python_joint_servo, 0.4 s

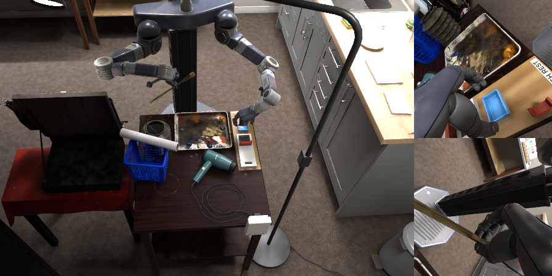R joints 50 94 -82 112 -43 97 52, 273 -120 173, 1 41 -91, -99 -11 -6, 7, tips 14 36 124, 24 57 125, 7 60 125, -10 43 57, -21 40 53. L joints 42 68 -66 64 96 -95 -80, 520 206 62, 0 1 -100, 18 98 1, 69, tips 15 -5 124, 24 -89 126, 6 -89 125, -10 -40 66, -21 -39 60. Torso joints 468. Base. Camera 1636 -310 1505, -58 16 -79, 24 97 2
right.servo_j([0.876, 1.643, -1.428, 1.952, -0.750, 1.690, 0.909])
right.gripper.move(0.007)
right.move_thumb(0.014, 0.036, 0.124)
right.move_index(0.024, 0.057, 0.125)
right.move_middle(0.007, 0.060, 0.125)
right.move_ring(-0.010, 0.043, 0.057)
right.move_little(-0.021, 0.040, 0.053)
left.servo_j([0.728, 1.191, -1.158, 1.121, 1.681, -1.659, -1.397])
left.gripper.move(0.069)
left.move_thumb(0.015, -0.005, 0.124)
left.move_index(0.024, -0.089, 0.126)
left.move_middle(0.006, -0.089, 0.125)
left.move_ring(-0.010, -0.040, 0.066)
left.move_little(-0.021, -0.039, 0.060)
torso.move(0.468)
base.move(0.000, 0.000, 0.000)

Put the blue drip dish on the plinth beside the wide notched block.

right.servo_j([0.876, 1.641, -1.430, 1.952, -0.752, 1.689, 0.909])
right.gripper.move(0.000)
right.move_thumb(0.015, 0.049, 0.119)
right.move_index(0.023, 0.052, 0.123)
right.move_middle(0.006, 0.054, 0.123)
right.move_ring(-0.011, 0.042, 0.056)
right.move_little(-0.020, 0.040, 0.054)
left.servo_j([0.732, 1.149, -1.197, 1.099, 1.661, -1.613, -1.443])
left.move_little(-0.021, -0.039, 0.059)
